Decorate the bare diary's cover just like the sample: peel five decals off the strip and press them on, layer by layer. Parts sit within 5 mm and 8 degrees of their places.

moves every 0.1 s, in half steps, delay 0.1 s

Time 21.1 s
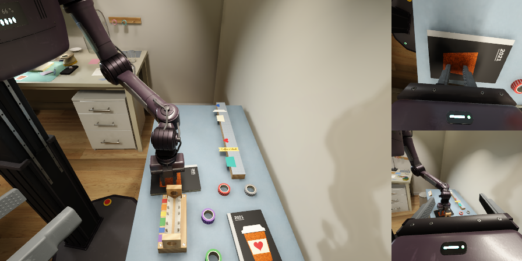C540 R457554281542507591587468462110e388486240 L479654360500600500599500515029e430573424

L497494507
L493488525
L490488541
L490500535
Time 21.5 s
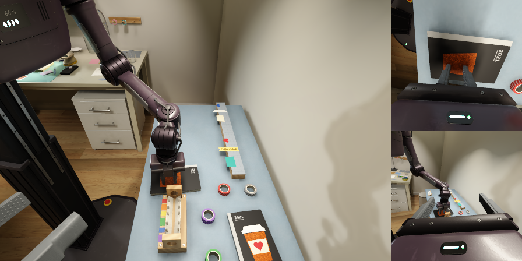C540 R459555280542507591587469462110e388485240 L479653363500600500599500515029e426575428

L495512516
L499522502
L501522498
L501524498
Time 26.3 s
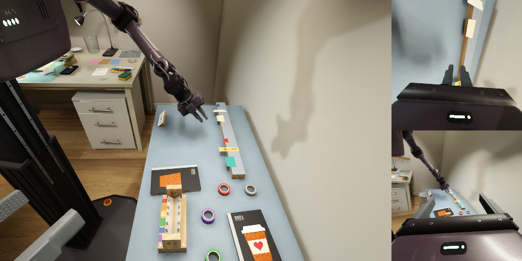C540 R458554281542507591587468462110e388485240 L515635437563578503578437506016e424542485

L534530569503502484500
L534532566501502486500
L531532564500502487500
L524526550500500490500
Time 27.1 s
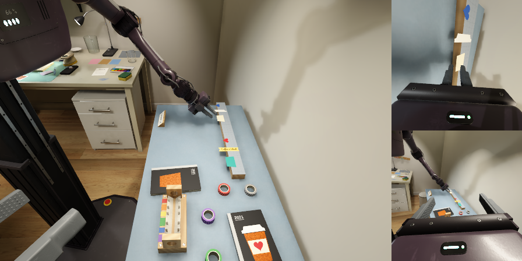C540 R458554281542507591587468462110e388485240 L527645458574567503567426503016e425546482

hold
L499500502
hold
L500502500
L508514499500500497500
L520526501
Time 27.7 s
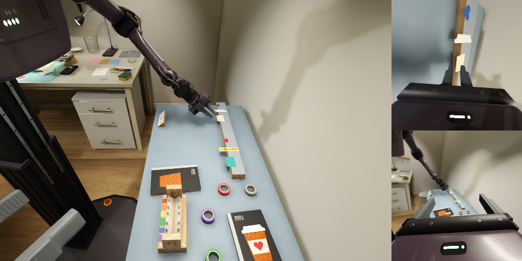C540 R458554281542507591587468462110e388485240 L527646458574567503567426503016e426548480

L527522501
L527512501
L517498501
L509488502
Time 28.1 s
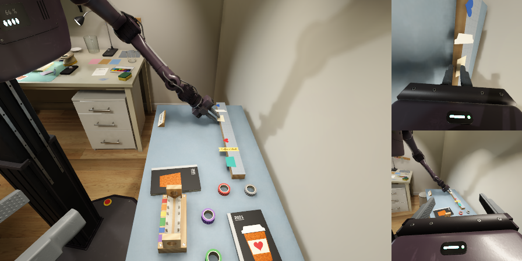C540 R458554281542507591587469462110e388485240 L533651458575566503566425503016e429552476

hold
L500496500
hold
L500500500500500500484
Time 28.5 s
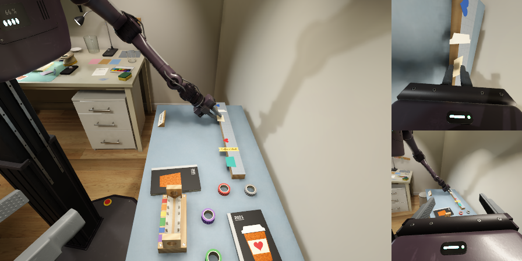C540 R458554281542507591587468462110e388485240 L534649458575566503566425503017e429551476

hold
hold
hold
hold
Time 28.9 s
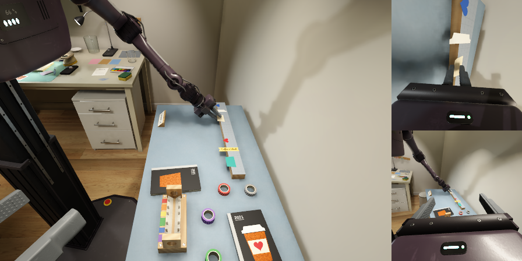C540 R458554281542507591587468462110e388485240 L534649458574567504567426503000e429551476

hold
L502488501499500502500
L504476501499500504500
L504462501498500509500
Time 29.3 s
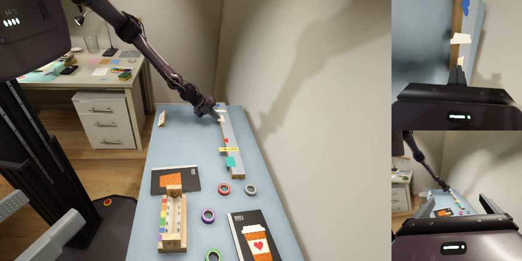C540 R458554281542507591587469462110e388485240 L534648458573568503568426503000e429550477

L489464501500502516500
L482452501499500520500
L472440500498500524500
L467430499499500527500
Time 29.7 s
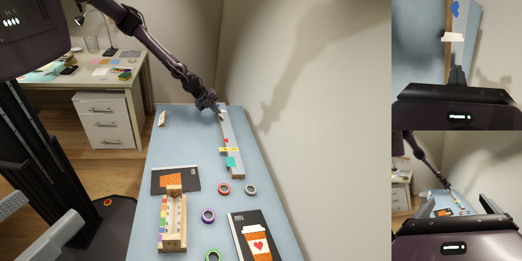C540 R458554281542507591587468462110e388485240 L532639458564576503576436504000e429541484

L467432499497500529500e510446526
L470440502498500524500
L476456501501500518500
L484474500500500513500
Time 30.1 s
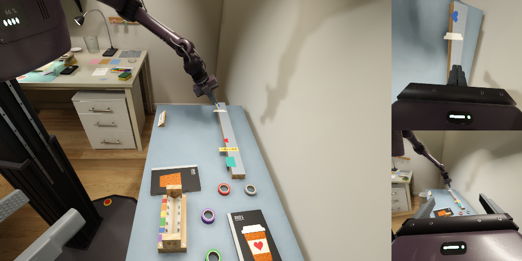C540 R458554281542507591587468462110e388485240 L526625458549587502587451504000e430531489

hold
hold
hold
hold
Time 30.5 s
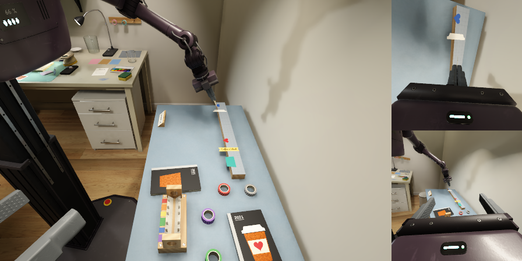C540 R458554281542507591587468462110e388485240 L525623458546589502589454504000e430530489

L497498500
L497498497
L489500481
L479504460499500502500
L467506435499498504500
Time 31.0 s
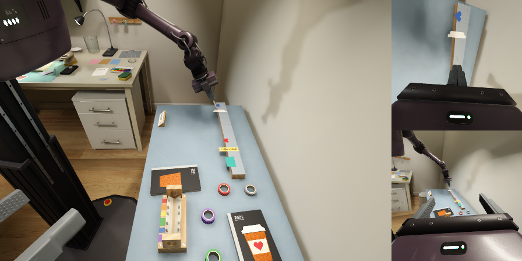C540 R458554281542507591587468462110e388485240 L523623454545589502589455504000e430531489

L463508419
L458510409499498504500
L456510408501496506500
L456510408501496506500
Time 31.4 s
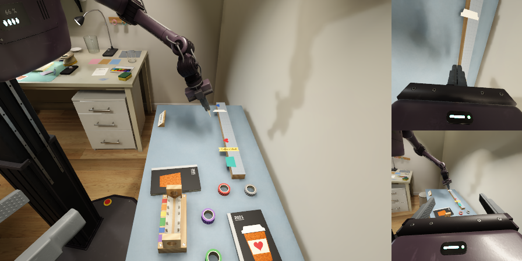C540 R458554281542507591587468462110e388485240 L514625434542591503590458506000e432538484

L456508408499498504500
L456508408499498504500
L456510408501498506500
L459510408501498506500
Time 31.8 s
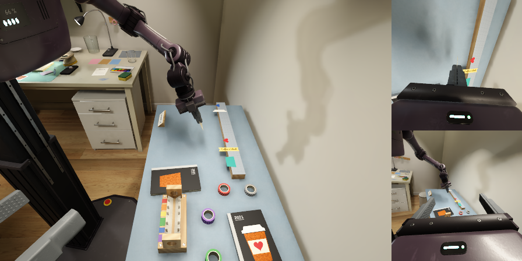C540 R458554281542507591587468462110e388485240 L505628414539592503592461508000e435548476

L458510409499498504500
L458512409499498504500
L456514411499496504500
L458516415499496504500
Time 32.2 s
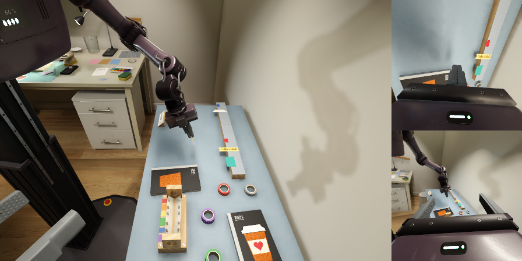C540 R458554281542507591587469462110e388485240 L496630393535593504593464510000e436559462

L460522422499498504500
L464528427499500504500
L467532430499500504500
L469534434
